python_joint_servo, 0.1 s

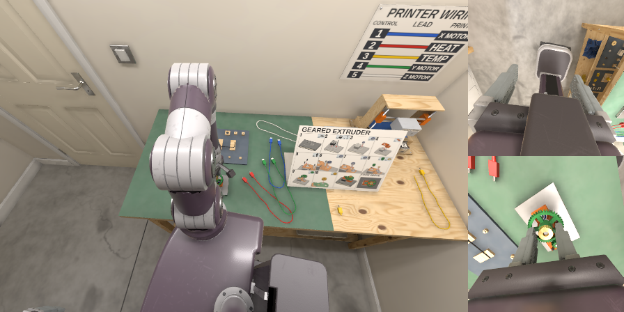R joints 80 8 60 111 -32 0 -34, 99 -406 947, 0 0 -100, 24 97 0, 33. L joints -7 2 47 97 0 35 7, 387 145 1072, 0 0 -100, 0 -100 0, 94. Torso joints 836. Base. Head -79 58. Camera -47 -69 1697, 10 -52 -85, -98 -18 0
right.servo_j([1.392, 0.146, 1.056, 1.935, -0.556, 0.002, -0.596])
right.gripper.move(0.033)
left.servo_j([-0.130, 0.030, 0.813, 1.690, 0.001, 0.609, 0.129])
left.gripper.move(0.094)
torso.move(0.836)
base.move(0.000, 0.000, 0.000)
head.move(-1.386, 1.015)

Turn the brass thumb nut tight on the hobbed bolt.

right.servo_j([1.395, 0.149, 1.051, 1.937, -0.558, 0.003, -0.598])
right.gripper.move(0.028)
